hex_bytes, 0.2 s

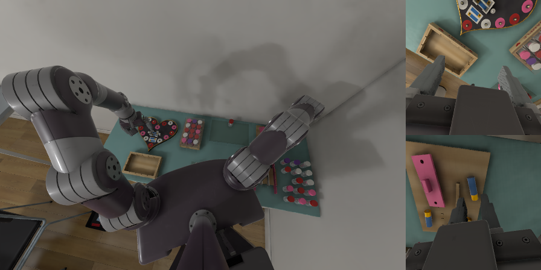R 516 818 428, -1 100 0, 99 1 12, 26. L -326 624 342, 0 100 0, 95 0 30, 94. Base. Head -17 63. Camera 883, 0 89 45, 100 0 0

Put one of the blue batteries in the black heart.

7F57FB903800800800B82800800800800800800000800800800800800
